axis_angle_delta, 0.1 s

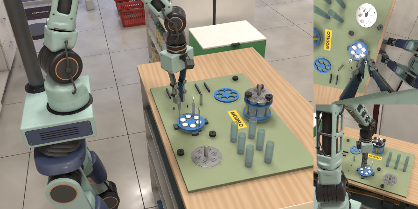R 393 -14 143, 1 1 -100, -87 -49 -1, 10. Base. Camera 148 -1032 832, 13 82 -56, 98 -20 -7

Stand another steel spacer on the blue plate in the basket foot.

position: 0.0 0.0 -2.1; rotation: -0.29 0.95 0.09 0.1; gripper: 0.6
base: 0.0 0.0 0.0
